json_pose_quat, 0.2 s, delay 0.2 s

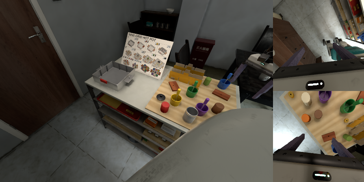R 166 -780 167, 0 0 -100, 94 -33 0, 124. L 297 322 498, 1 0 -100, 0 -100 0, 128. Base. Head -35 45. Camera 133 -46 577, 59 -40 -70, -57 -82 0
{"right": {"position": [0.166, -0.780, 0.167], "rotation": [0.001, 0.816, 0.578, 0.002], "gripper": 0.124}, "left": {"position": [0.297, 0.322, 0.498], "rotation": [0.000, 1.000, 0.000, 0.003], "gripper": 0.128}, "base": [0.000, 0.000, 0.000], "head": [-0.602, 0.779]}

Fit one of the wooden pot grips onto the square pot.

{"right": {"position": [0.168, -0.780, 0.166], "rotation": [-0.001, 0.816, 0.578, 0.000]}, "left": {"position": [0.301, 0.321, 0.496], "rotation": [0.000, 1.000, 0.001, 0.000]}, "base": [0.093, -0.003, -0.066], "head": [-0.600, 0.780]}
